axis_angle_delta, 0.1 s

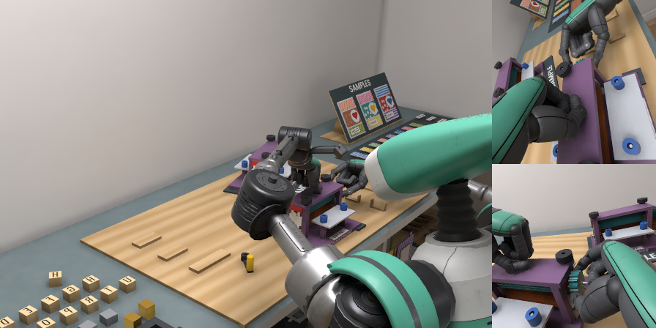R 645 -272 910, -3 83 -56, 95 20 25, 9, tips 4 38 120, 14 77 123, 6 45 62, -10 43 56, -22 42 51. L 637 -164 920, 1 -4 -100, -58 82 -4, 0, tips 35 -68 99, 21 -42 64, 6 -40 64, -10 -37 58, -22 -37 54. Base. Camera -420 806 1566, 75 -55 -37, -58 -81 2

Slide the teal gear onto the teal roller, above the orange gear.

right position: 0.6 0.3 -0.1; rotation: 0.12 -0.02 0.99 2.2; gripper: 0.0; thumb: 0.5 1.3 -0.4; index: 0.3 -1.9 -0.3; middle: 0.0 0.0 0.0; ring: 0.0 0.0 0.0; little: 0.0 0.0 0.0
left position: -0.1 0.1 -0.7; rotation: 0.95 0.31 -0.02 1.2; thumb: -0.1 1.5 1.4; index: 0.0 0.0 0.0; middle: 0.0 0.0 0.0; ring: 0.0 0.0 0.0; little: 0.0 0.0 0.0
base: 0.0 0.0 0.0
